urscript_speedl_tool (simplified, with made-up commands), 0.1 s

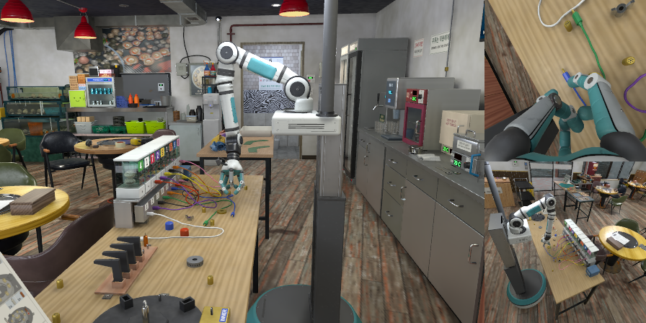R -53 492 1653, -5 86 -51, 8 52 85, 38, tips 0 27 100, 19 -7 147, 16 22 108, -16 22 108, -20 -7 147. Base. Camera 1418, 0 21 98, 100 1 0

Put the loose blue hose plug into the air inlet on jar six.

speedl(in_tool([0.003, 0.083, 0.144, 0.00, 0.00, 0.00]), a=5)
rq_move(193)
set_thumb([0.000, 0.000, 0.000])
set_index([0.000, 0.000, 0.000])
set_middle([0.000, 0.000, 0.000])
set_ring([0.000, 0.000, 0.000])
set_little([0.000, 0.000, 0.000])
set_base([0.000, 0.000, 0.00])
